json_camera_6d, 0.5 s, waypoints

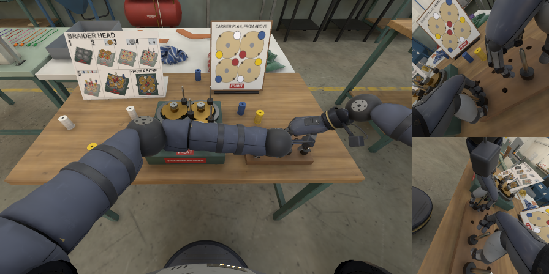R 308 31 609, 0 62 78, -95 -23 19, 44, tips 15 17 124, 24 76 125, 6 76 125, -10 40 66, -22 39 59. L 182 53 632, 0 62 78, 4 78 -62, 18, tips 16 -29 124, 24 -63 126, 6 -62 125, -10 -40 63, -21 -39 57. Base. Head 0 52. Camera 571, 0 -62 -78
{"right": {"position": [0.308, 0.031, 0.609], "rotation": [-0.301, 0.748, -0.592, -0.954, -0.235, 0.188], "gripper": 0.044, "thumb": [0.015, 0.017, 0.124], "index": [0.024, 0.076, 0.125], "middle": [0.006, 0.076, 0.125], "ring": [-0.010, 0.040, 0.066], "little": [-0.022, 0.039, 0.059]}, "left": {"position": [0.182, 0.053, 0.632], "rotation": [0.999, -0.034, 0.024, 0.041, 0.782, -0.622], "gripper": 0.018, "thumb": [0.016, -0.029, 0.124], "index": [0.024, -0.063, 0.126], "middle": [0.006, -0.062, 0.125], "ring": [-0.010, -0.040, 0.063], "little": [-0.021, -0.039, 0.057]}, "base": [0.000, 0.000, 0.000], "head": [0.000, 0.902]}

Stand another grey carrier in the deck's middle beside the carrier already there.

{"right": {"position": [0.308, 0.031, 0.609], "rotation": [-0.301, 0.748, -0.592, -0.954, -0.235, 0.188], "gripper": 0.045, "thumb": [0.015, 0.017, 0.124], "index": [0.024, 0.076, 0.125], "middle": [0.006, 0.076, 0.125], "ring": [-0.010, 0.040, 0.066], "little": [-0.021, 0.039, 0.059]}, "left": {"position": [0.181, 0.045, 0.622], "rotation": [1.000, -0.026, 0.014, 0.029, 0.784, -0.620], "gripper": 0.003, "thumb": [0.018, -0.051, 0.116], "index": [0.022, -0.050, 0.120], "middle": [0.006, -0.050, 0.120], "ring": [-0.010, -0.041, 0.058], "little": [-0.021, -0.040, 0.053]}, "base": [0.000, 0.000, 0.000], "head": [0.001, 0.902]}
